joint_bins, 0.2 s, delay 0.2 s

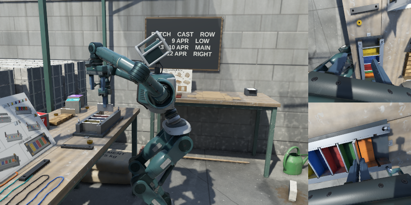R joints 110 17 -94 104 -71 87 104, 375 -5 119, 0 0 -100, -32 -95 1, 5. L joints 136 52 -104 97 -59 109 -81, 401 267 277, 0 0 -100, 79 -62 0, 64. Torso joints 257. Base. Camera 313 1560 475, -16 -96 -21, -99 16 2

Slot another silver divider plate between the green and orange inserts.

127 128 127 128 126 127 128 1 128 128 128 128 128 128 128 148 128 128 128 128
